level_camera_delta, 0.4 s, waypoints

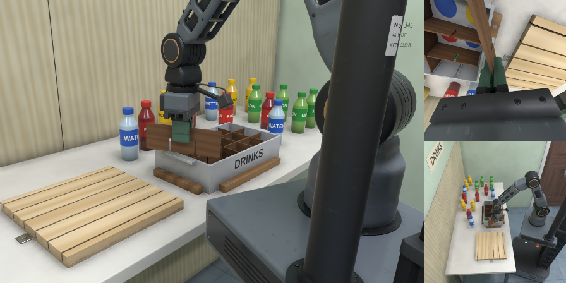R -58 259 771, -1 100 0, -24 0 -97, 2. Base. Camera 388, 1 33 94, 100 -4 0

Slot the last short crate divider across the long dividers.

R536506579500553500498
